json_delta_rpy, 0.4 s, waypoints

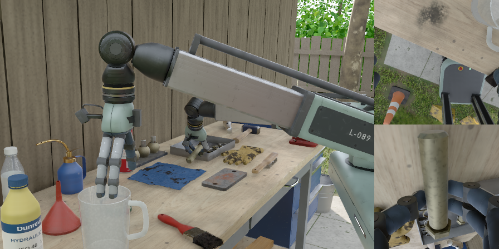R 621 -537 54, 4 -52 -85, 94 -28 21, 18, tips 0 -18 145, 12 17 146, -12 18 146. L 646 316 260, 0 0 -100, 0 -100 0, 126, tips 0 75 145, 12 -74 147, -12 -74 147. Camera 395 1030 540, 16 -96 -23, -99 -17 2

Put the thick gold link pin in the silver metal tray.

{"right": {"position": {"x": 0.3, "y": -74.4, "z": 30.3}, "rotation": {"roll": 10.3, "pitch": -3.9, "yaw": 4.0}, "grip": 0.03, "thumb": {"thumb_x": 0.0, "thumb_y": 21.6, "thumb_z": -9.7}, "index": {"index_x": 0.0, "index_y": -16.7, "index_z": -6.7}, "middle": {"middle_x": 0.0, "middle_y": -17.7, "middle_z": -6.7}}, "left": {"position": {"x": 0.3, "y": 0.5, "z": 0.1}}}
